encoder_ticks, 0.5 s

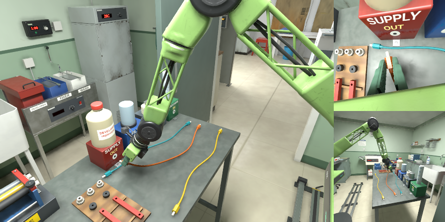R joints -18 47 115 -10 -14 15, 867 269 52, 49 20 -85, 25 -96 -8, 17. Torso joints 717. Base. Camera 343 695 662, 50 -71 -49, -82 -57 -2
1846,2577,3356,1936,1893,2214,17,717,0,0,2048

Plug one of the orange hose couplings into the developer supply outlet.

1827,2591,3331,2326,1897,1993,0,717,0,0,2048
